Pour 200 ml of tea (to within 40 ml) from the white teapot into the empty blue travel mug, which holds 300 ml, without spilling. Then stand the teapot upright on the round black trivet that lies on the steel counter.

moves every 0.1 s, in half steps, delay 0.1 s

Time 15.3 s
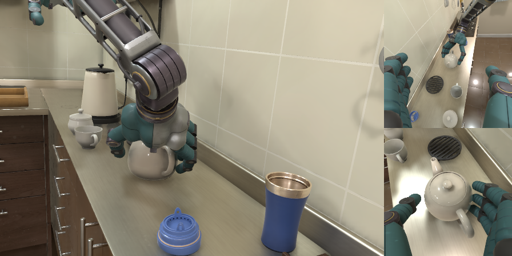C514 R480574463493568573600501509137t500412732i537573734m500577735r463573734e400449425 L409487519570545444431521431202t500620732i537383734m500383734r463383734e291369511

Rt500511499i500496500r500500501e496516505
Rt500504500m500496500r500496500
Rt500513501i500492500m500486500r500489500
R500498497500502500500t500523500i500487500m500480500r500483499
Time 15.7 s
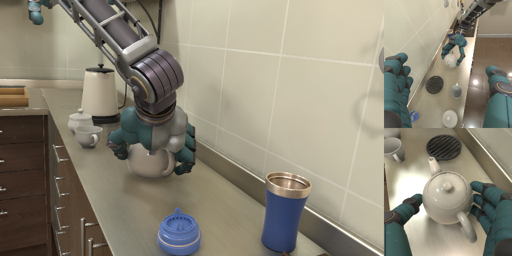C514 R480576465494568573600500508131t500418732i537569734m500577734r463572735e399450426 L409487519570545444431521431202t500620732i537383734m500383734r463383734e292368512

Rt500526499i500487499r500483499
Rt500530499i500484499m500479499r500481499
hold
Rm500479499
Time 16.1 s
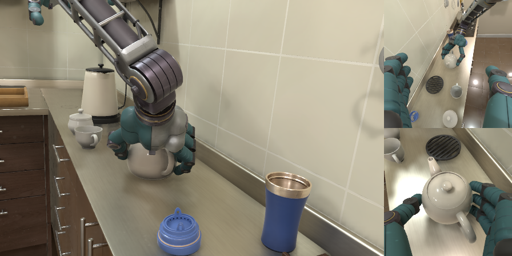C514 R480576465494568573600500508128t500419732i537567735m500575735r463570735e399450427 L409487519570545444431521431202t500620732i537383734m500383734r463383734e292369512

hold
hold
R500486497
R500474497
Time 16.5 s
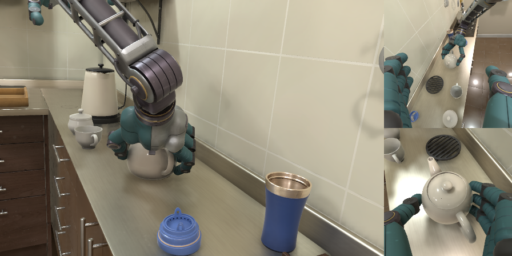C514 R480576465494568573600500508128t500419732i537566735m500575735r463569735e399450427 L409487519570545444431521431202t500620732i537383734m500383734r463383734e292368512

R500464497
R500456497
R499454494e496486502
R501456496e496490502
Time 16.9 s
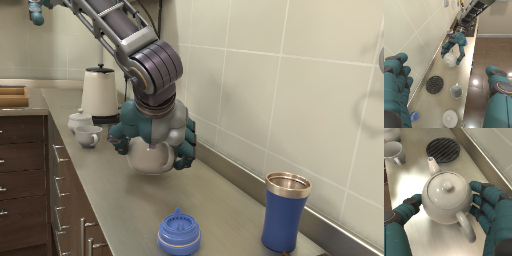C514 R480570465495569573600500507128t500419732i537566735m500575735r463569735e397445428 L409487519570545444431521431202t500620732i537383734m500383734r463383734e291369511

R498466496e502490497
R500472497
R500482497
hold
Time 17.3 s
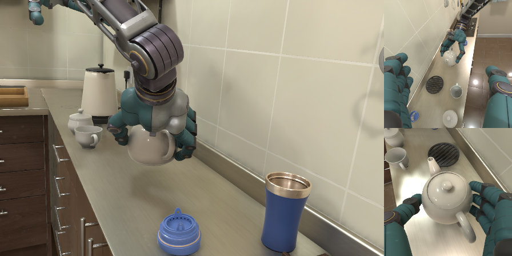C514 R480565465495569572600500507128t500419732i537566735m500575735r463569735e397442428 L409487519570545444431521431202t500620732i537383734m500383734r463383734e291369511

hold
hold
hold
hold
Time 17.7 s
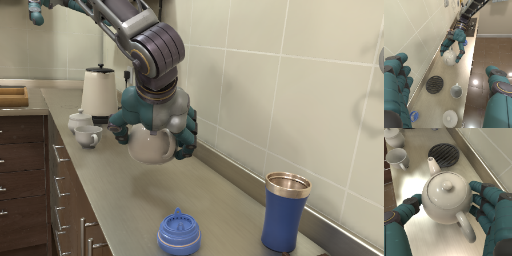C514 R480565465494569573600500508128t500419732i537566735m500575735r463569735e397442428 L409487519570545444431521431202t500620732i537383734m500383734r463383734e291369511

R498490496
hold
hold
R498490496
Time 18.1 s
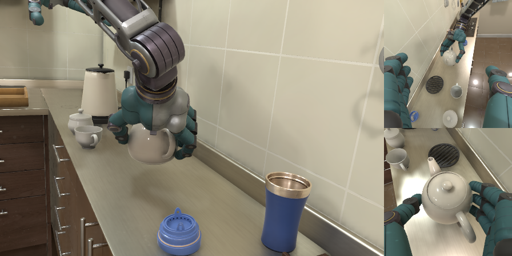C514 R480564465494569573600500508128t500419732i537566735m500575735r463569735e397442428 L409487519570545444431521431202t500620732i537383734m500383734r463383734e291369511

hold
hold
R499484492502504501500
R500478487502510501500
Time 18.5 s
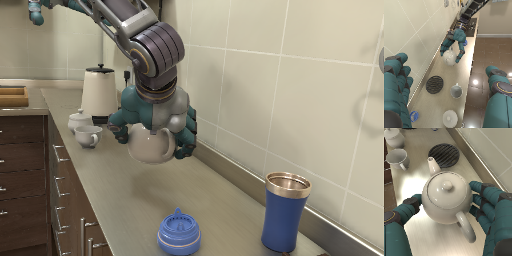C514 R480564465495569573600500507128t500419732i537566735m500575735r463569735e396441428 L409487519570545444431521431202t500620732i537383734m500383734r463383734e291369511

R502472477501516498500
R506470462500518500500e492480504
R514466443500522500500e496476499
R523464428502526501500e504474491
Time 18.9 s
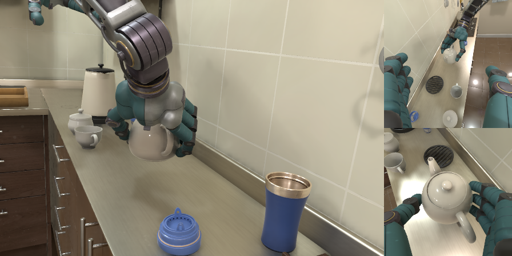C514 R481560461503568573600500496128t500419732i537566735m500575735r463569735e394436430 L409487519570545444431521431202t500620732i537383734m500383734r463383734e291369511

R529466414502528501500e512476484
R529470410502528501500
R529472410499526502500
R529474410499526502500e518486479
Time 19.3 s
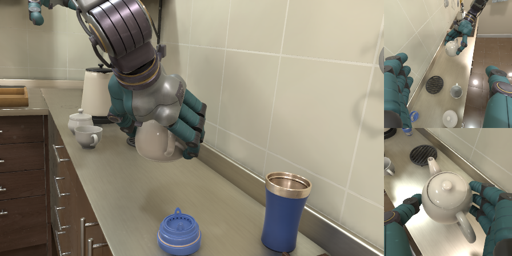C514 R488555444519568571597500475128t500418732i537566735m500575735r463569735e395429427 L409487519570545444431521431202t500620732i537383734m500383734r463383734e291369511

R531474411497526500500e515492483
R532476409496526499500e512488484
R534474411493526500500e512488484
R534476411492526501500e504486491
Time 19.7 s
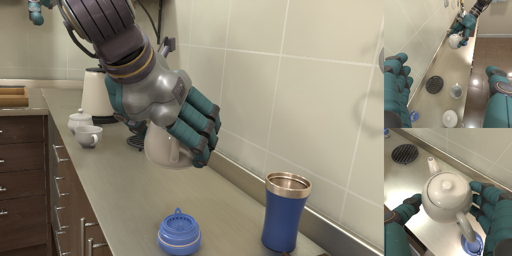C514 R496551424532569565590500456128t500418732i537566735m500575735r463569735e397425424 L409487519570545444431521431202t500620732i537383734m500383734r463383734e291369511

R535474412490526500500e504488491
R535476412490526500500e502490494
R537476410487526500500
R537478413486526502500
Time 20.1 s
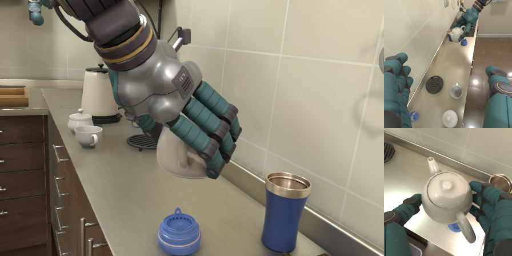C514 R505547403544574551578497437128t500418732i537566735m500575735r463569735e399421421 L409487519570545444431521431202t500620732i537383734m500383734r463383734e291369511

R539478414486528502500e500500500
R540478415485530504500
R542478419484530505500
R543478425485530504500e499508504
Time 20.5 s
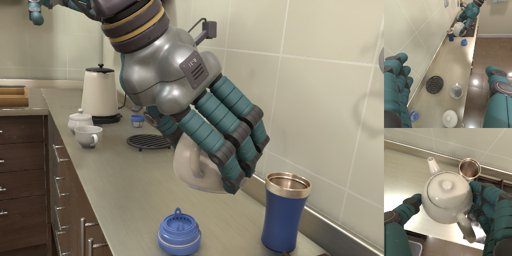C514 R513545386549580535565493424128t500418732i537566735m500575735r463569735e399420420 L409487519570545444431521431202t500620732i537383734m500383734r463383734e291369511

R540480435485530504500
R537484450485526504500
R533484469486522502500
R525488483489518502500
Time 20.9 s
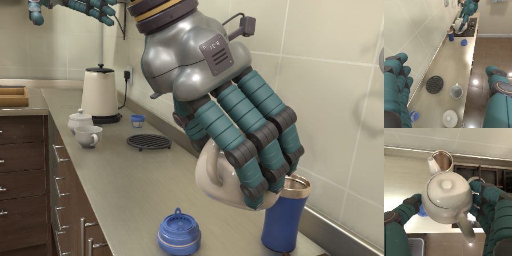C514 R523543372549586516548488413128t500418732i537566735m500575735r463569735e400421419 L409487519570545444431521431202t500620732i537383734m500383734r463383734e291369511

R517490497492514501500
R510490503494510501500
hold
Rt500532498i500486498r500482498
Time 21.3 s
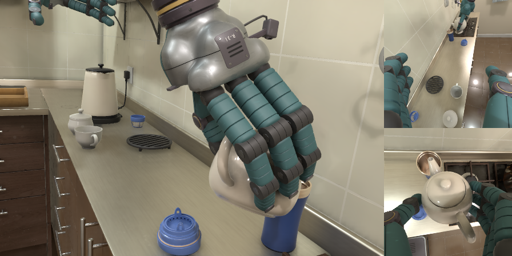C514 R527543370547588505538485409128t500418732i537566735m500574735r463569735e400423421 L409487519570545444431521431202t500620732i537383734m500383734r463383734e291369511

R497492498501500496500
hold
hold
hold
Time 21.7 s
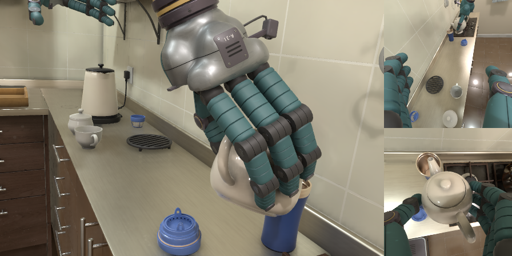C514 R527543370549587504537484409128t500418732i537566735m500574735r463569735e399423421 L409487519570545444431521431202t500620732i537383734m500383734r463383734e291369511

hold
hold
hold
hold
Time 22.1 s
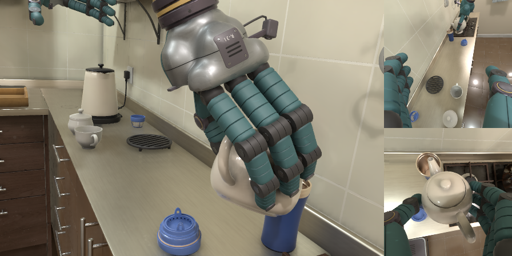C514 R527543370549587504537484409128t500418732i537566735m500574735r463569735e399423421 L409487519570545444431521431202t500620732i537383734m500383734r463383734e291369511

R497494498495500506500
R497498498489500512500
R499498502484500515500
R498494503483500517500e508552509
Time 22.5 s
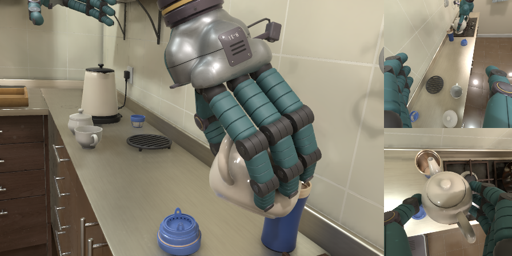C514 R527544370544590500538482409128t500418732i537566735m500574735r463569735e399425422 L409487519570545444431521431202t500620732i537383734m500383734r463383734e291369511

R500486503480500517500
R500484500481500516500 L497496498
R502484501486498512500
R500484500490498507500
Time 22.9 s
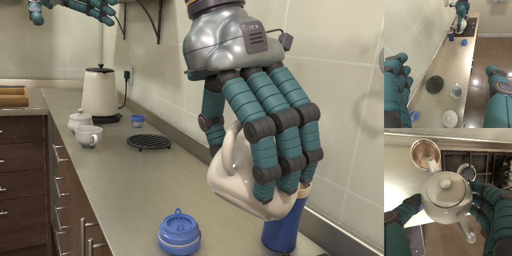C514 R527544371530594486541474412128t500418732i537565735m500574735r463569735e400435423 L409487519570545444431521431202t500620732i537383734m500383734r463383734e291369511

R502482501491498506500
R500482503491500508500
R502482501489500512500
R503482502487498510500
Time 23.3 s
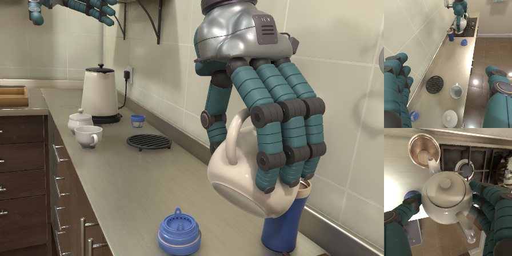C514 R527542371522595476543469415128t500418732i537565735m500574735r463569735e403441421 L409487519570545444431521430202t500620732i537383734m500383734r463383734e291369511

R504482505488498509500
R503482502490500510500
R502484501491500508500
R502484501492498507500
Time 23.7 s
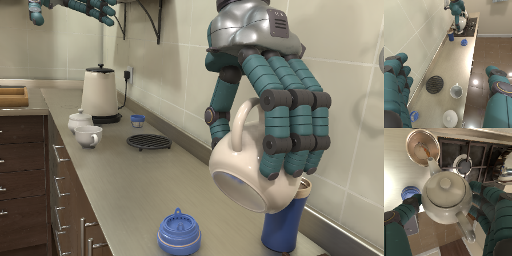C514 R528540372514594468546465418128t500418732i537565735m500574735r463569735e406445418 L409487519570545444431521431202t500620732i537383734m500383734r463383734e291369511

hold
hold
hold
hold
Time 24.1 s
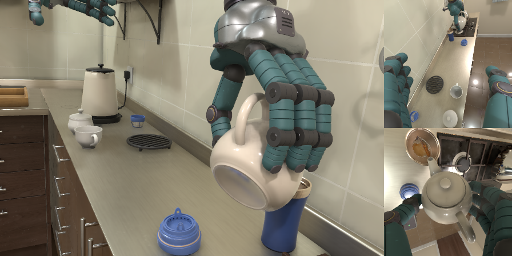C514 R528539372511593464548463420128t500418732i537565735m500574735r463569735e408446416 L409487519570545444431521431202t500620732i537383734m500383734r463383734e291369511

R498490499
R498490499500500500500
hold
hold
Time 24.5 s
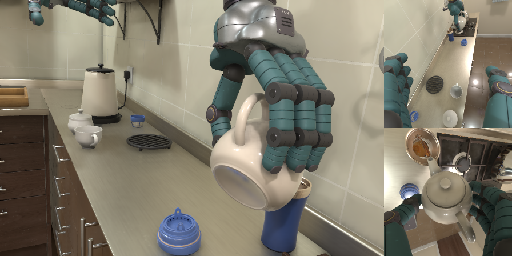C514 R528539372511593464548464420128t500418732i537565735m500574735r463569735e408446416 L409487519570545444431521431202t500620732i537383734m500383734r463383734e291369511

hold
hold
hold
hold
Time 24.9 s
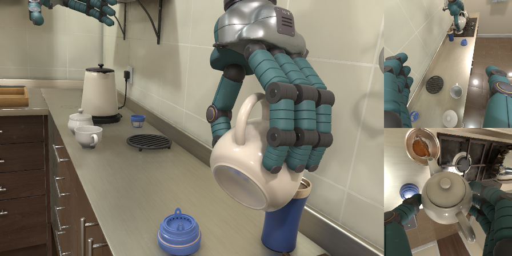C514 R528539372511593464548464420128t500418732i537565735m500574735r463569735e408446416 L409487519570545444431521431202t500620732i537383734m500383734r463383734e291369511

hold
hold
hold
hold
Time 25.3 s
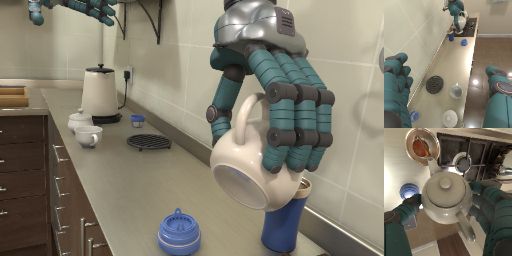C514 R528539372511593464548464420128t500418732i537565735m500574735r463569735e408446416 L409487519570545444431521431202t500620732i537383734m500383734r463383734e291369511

hold
hold
hold
hold
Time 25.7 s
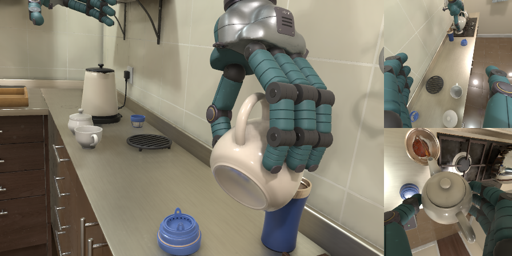C514 R528539372511593464548464420128t500418732i537565735m500574735r463569735e408446416 L409487519570545444431521431202t500620732i537383734m500383734r463383734e291369511

hold
hold
hold
hold
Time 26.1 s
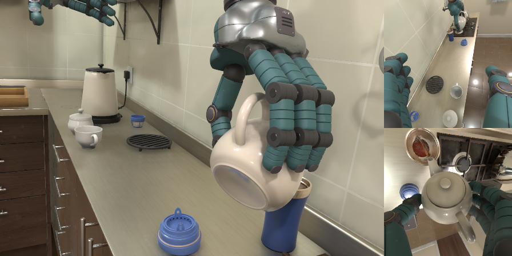C514 R528539372511593464548464420128t500418732i537565735m500574735r463569735e408446416 L409487519570545444431521431202t500620732i537383734m500383734r463383734e291369511

hold
hold
hold
hold
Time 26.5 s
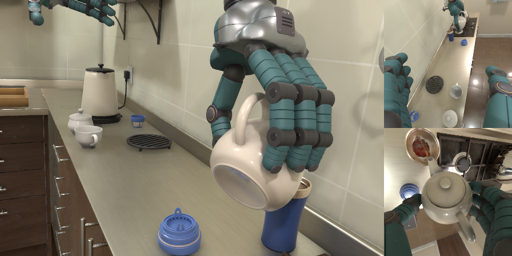C514 R528539372511593464548464420128t500418732i537565735m500574735r463569735e408446416 L409487519570545444431521431202t500620732i537383734m500383734r463383734e291369511

hold
hold
hold
hold
